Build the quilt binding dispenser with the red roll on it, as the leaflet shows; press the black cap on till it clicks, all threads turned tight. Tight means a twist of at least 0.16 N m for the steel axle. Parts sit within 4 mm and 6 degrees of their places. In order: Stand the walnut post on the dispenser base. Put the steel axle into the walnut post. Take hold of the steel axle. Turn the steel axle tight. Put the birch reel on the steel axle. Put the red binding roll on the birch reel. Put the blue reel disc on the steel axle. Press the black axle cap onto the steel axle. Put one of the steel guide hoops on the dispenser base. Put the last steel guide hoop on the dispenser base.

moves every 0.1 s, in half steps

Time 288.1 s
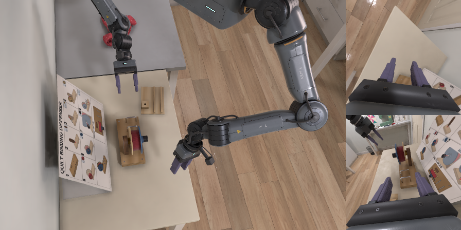C560 R479786439517542411402500481062e426702530 L532790356474591467422460452042e627708376

done
